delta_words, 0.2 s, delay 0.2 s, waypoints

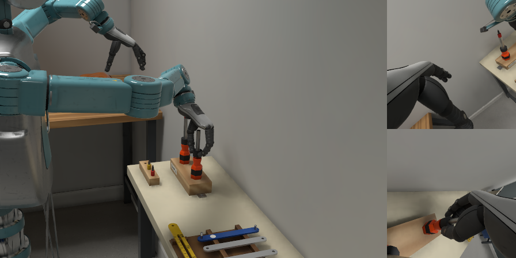R 31 582 1334, -10 98 -16, 77 -2 -63, 20, tips 15 30 124, 24 65 125, 6 65 125. L -214 413 1616, 0 100 0, -94 0 -33, 96, tips 15 12 123, 21 -106 124, 4 -106 125. Base. Camera 705, 1 36 93, 100 -3 0

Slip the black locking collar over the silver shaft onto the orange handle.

R down 1 tipaway 2 ccw 17 tipright 1 open 6t500497500i500504500m499503500 L down 1 B500499500
